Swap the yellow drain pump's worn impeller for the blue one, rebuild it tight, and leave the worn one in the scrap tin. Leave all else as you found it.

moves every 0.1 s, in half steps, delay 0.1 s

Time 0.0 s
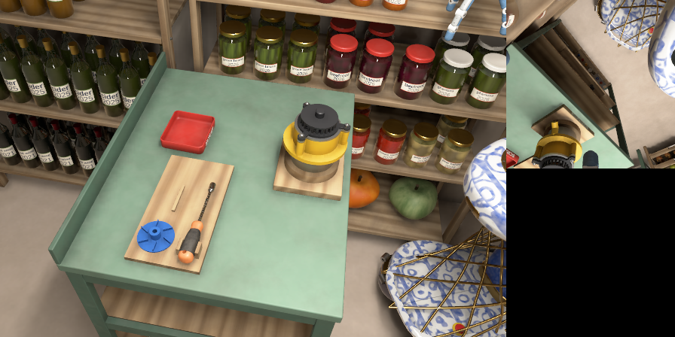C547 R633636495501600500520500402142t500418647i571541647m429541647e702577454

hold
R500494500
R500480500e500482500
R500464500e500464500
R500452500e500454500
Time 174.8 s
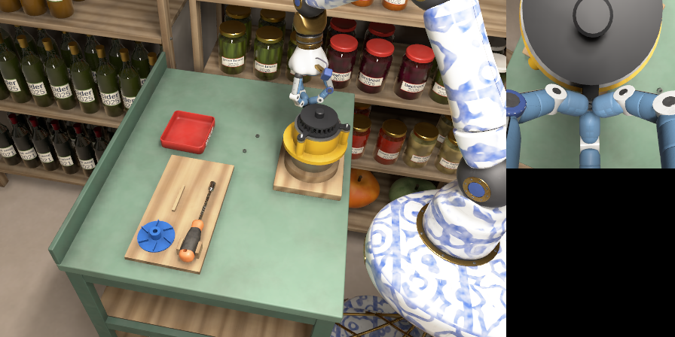C547 R540677469507598481400507503005t500489632i508506632m491505632e575576422

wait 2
R500500500500500500500
Rt500504498i496496496m506498496
Rt500501499i498498499m502499499
Rt500499500i501500500m499500500
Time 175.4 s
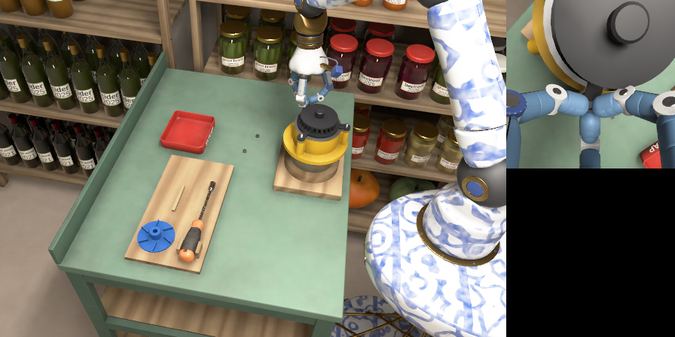C547 R540677469506598481401504489006t500488632i508506632m490505632e575575422

Rt500498500i501501500m499501500
Rt500497500i502501500m498501500
Rt500497500i503502500m497502500
R500500500t500497500i504502500m496502500
Rm497502500
Ri504501500
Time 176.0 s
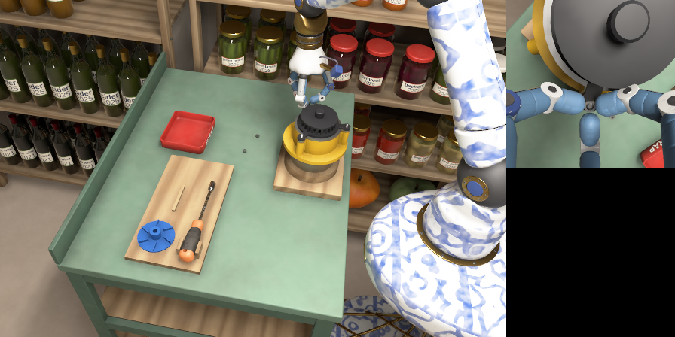C547 R540677469506598481401504489013t500485632i512508632m487507632e575576422

hold
R500500500501506498500
R500500500502534494500i502500501
R500500500504562488500
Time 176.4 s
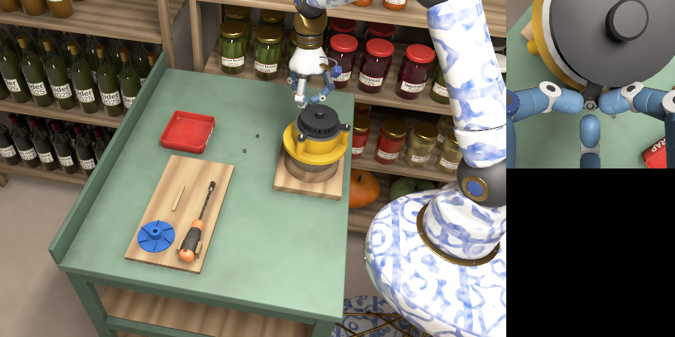C547 R540677469506598481400506499016t500485632i514508632m486507632e575576422

R500500500504578485500i500500501
R500500500504576485500i499500500
R500500500503548490500
R500500500503518497500
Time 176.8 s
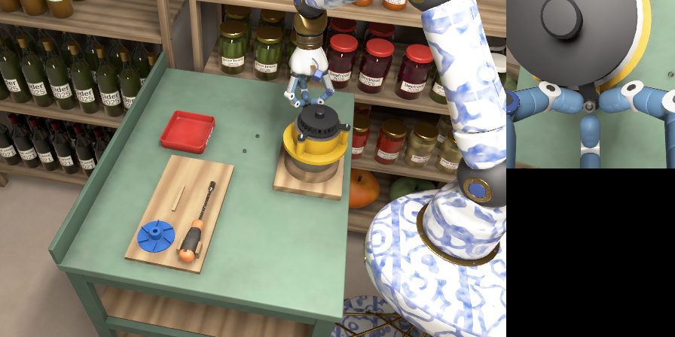C547 R540677470507598481412515545016t500484632i514508633m486507632e572576420

hold
hold
R500500497t500502500i498498500m502499500
Rt500505500i496497500m504498500
Ri496497500m504498500
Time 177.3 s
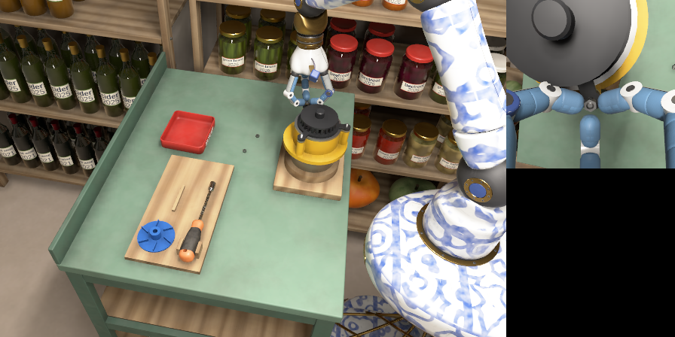C547 R540677469506598481413515547012t500486632i512507633m488507632e572576420

Rt500504501i495497500m504498500
Rt500499500i495497500m504498500
Rt500499500i495497500m501500500
Rt500502499i497499498m503499498
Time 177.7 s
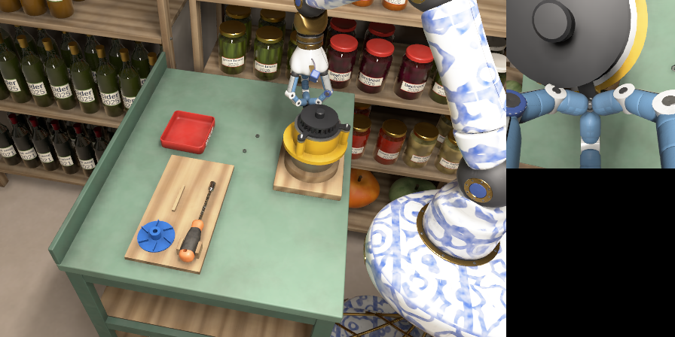C547 R540677469506598481413514547006t500488633i509504634m490505633e572576420

Rt500504498i496498496m505498496
hold
Rt500504497i495497496m505497496
R502500501499494502500t500505497i495497496m506496496
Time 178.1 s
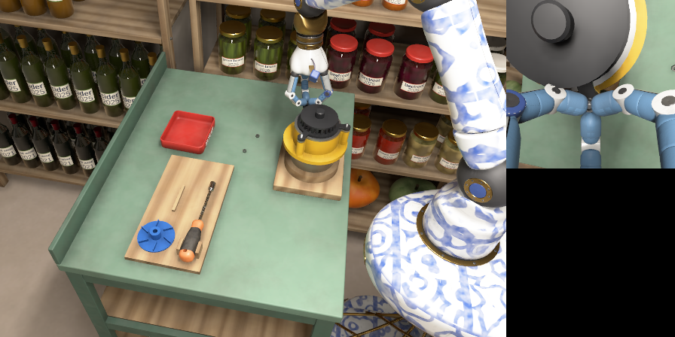C547 R540677469506598481413514547006t500488633i509505633m490506633e572576420

R502500501498466506500i494497495m507496495
R500500500496436512500t500506496i493496494m507495494
R500500500496422515500
R500500500496424515500
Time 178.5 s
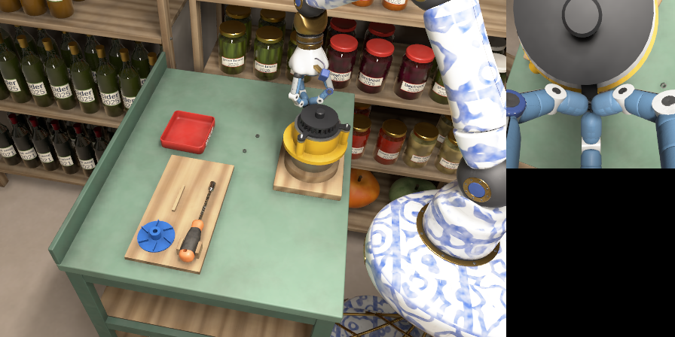C547 R540677469506598481401508510006t500489632i509505633m490506633e574575421

R500500500498452509500
R499500502497482503500
hold
hold
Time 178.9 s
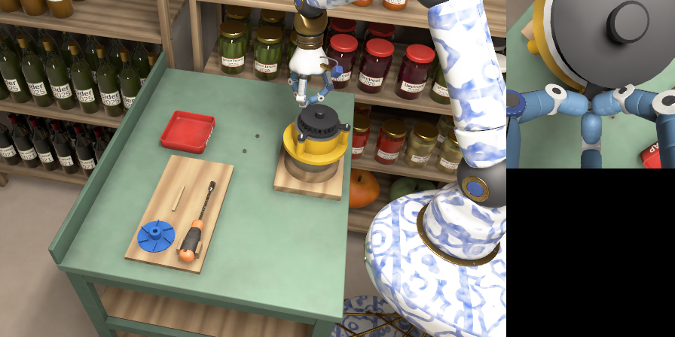C547 R540677469506598481401504488006t500489632i509505633m491506632e575576422

Rt500504497i494497496m505496496
Rt500501499i498499499m502499499
Rt500499500i501500500m499500500
Rt500499500i501501500m499501500
Rt500498500i502502500m498502500
Rt500497500i503502500m497502500
Rt500497500i504503500m497501500
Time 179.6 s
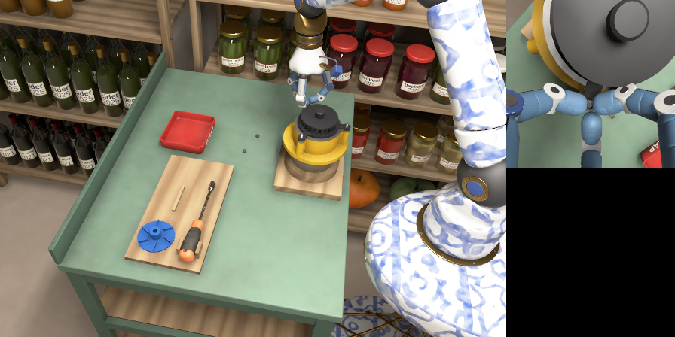C547 R540677469506598481401504489010t500487632i511506633m489508632e575576422

hold
hold
Ri502501500
R501500498501506498500
R501500498502532494500
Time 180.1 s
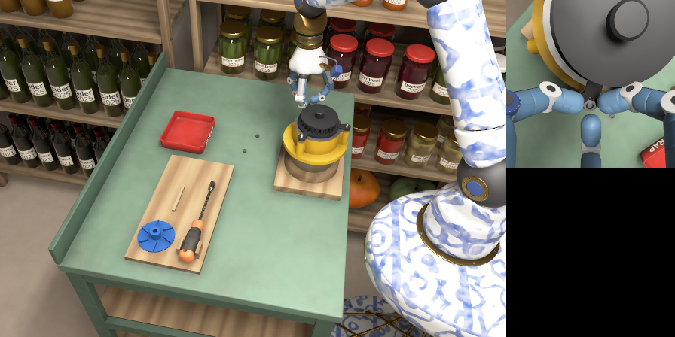C547 R540677469506598481401504489015t500485632i513508633m487508632e575575422

R500500500504562488500
R500500500504578485500
R500500500504576485500i500499500
R500500500503550490500m499500500
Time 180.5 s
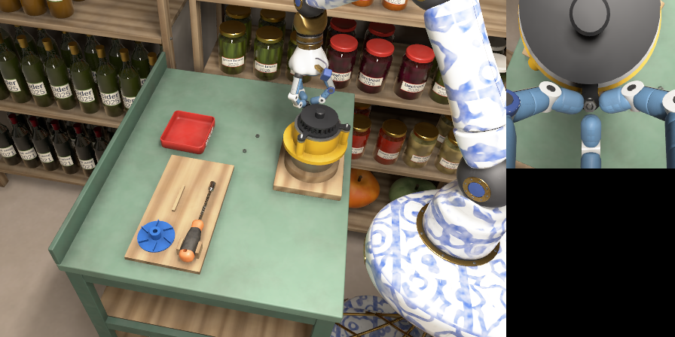C547 R540677469506598481406512533015t500485632i514508633m487508632e573576420

Ri499500500
hold
hold
Rt500504500i496497500m504498500
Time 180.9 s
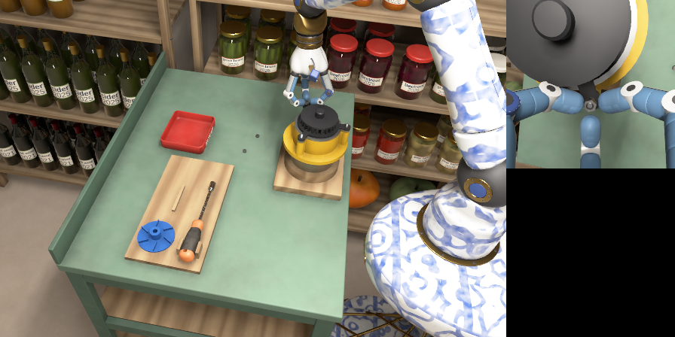C547 R540677470507598481413515547015t500485632i514508633m486508632e572576420

Ri496497500
Rt500504501i496497500m504498500
Rt500504501i495497500m504497500
Rt500499500i495497500m504497500
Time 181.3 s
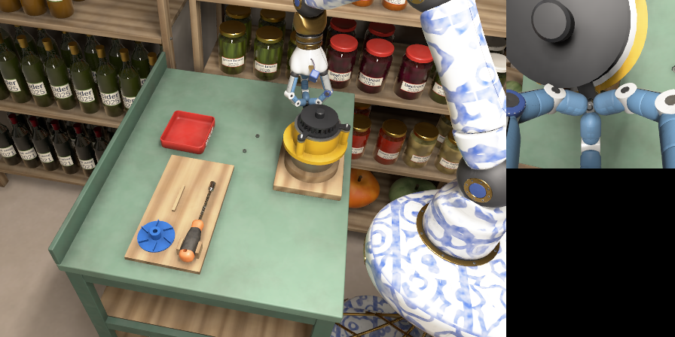C547 R540677469507598481413515546006t500489633i509505633m490506633e572576420

Ri498499500m500499500
Rt500502498i497499497m503498497
Rt500505497i495498495m505498495
Rt500505498m505498496
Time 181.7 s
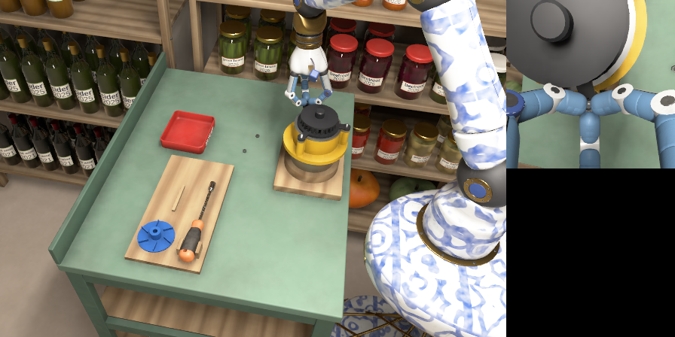C547 R540677469507598481413515546006t500488632i508505633m490505633e572576420

Ri495497496m506497496
R502500501497480503500t500505497i494496496m507496495
R502500501491446511500
R500500503487420516500t500506496i493495495m508496494
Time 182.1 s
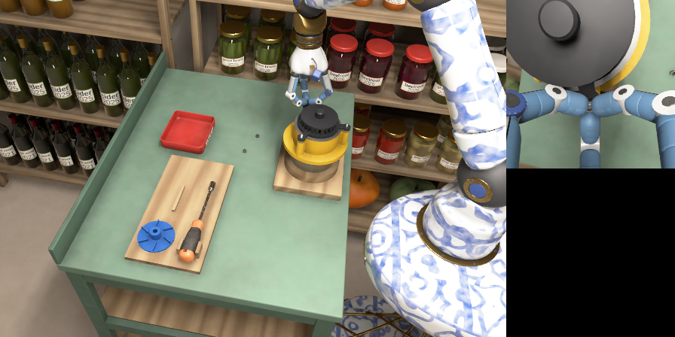C547 R540677469507598479406513530005t500489633i508505632m490505633e573576421

R500500503486410517500
R500502503489430514500
R499502502494464508500
hold
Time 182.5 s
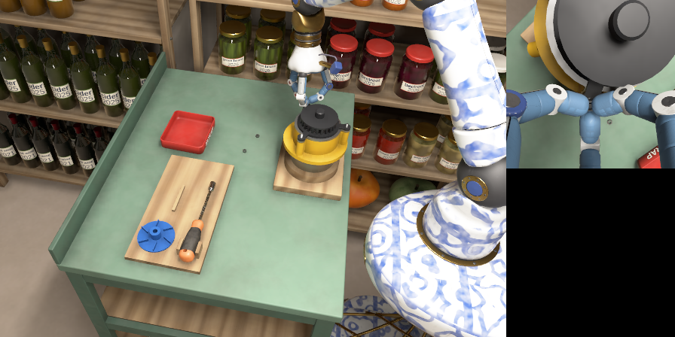C547 R540677469508597475402504482005t500489632i508505633m491505632e575578425

hold
R500500500500500500500
Rm507497496
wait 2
Rt500505497i494495495m506498497
Rt500502499i497498498m503499499
Rt500499500i501500500m499500500
Ri501501500m499501500
Rt500498500i502501500m498501500
